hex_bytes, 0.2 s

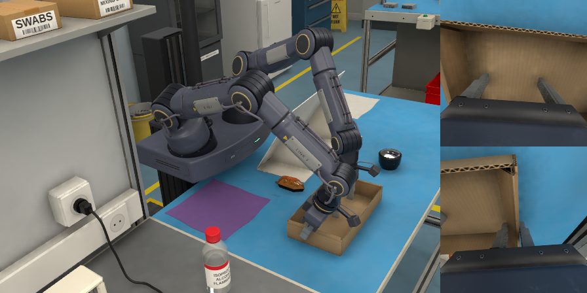R 176 845 1041, -32 91 25, -59 1 -81, 22. L 313 865 1187, 0 100 0, -59 0 -81, 99. Base. Camera 880, -4 47 88, 100 8 0

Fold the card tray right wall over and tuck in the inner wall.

7AF8018207FD6C4803D1F800800800800800800189800800800
